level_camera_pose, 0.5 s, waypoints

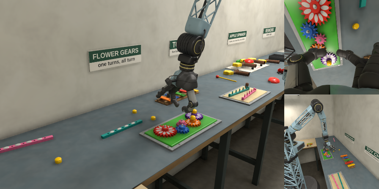R 164 401 955, -8 99 7, -52 -11 85, 27, tips 0 -27 158, 30 124 157, 0 24 160, -30 121 160. Base. Camera 478, 0 33 94, 100 0 0
R541600489492599507448489585027t500500500i500500500m500500500r500500500 B500500500

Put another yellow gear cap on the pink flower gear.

R518604499497600505475495597031t500498500m500503500r500504497
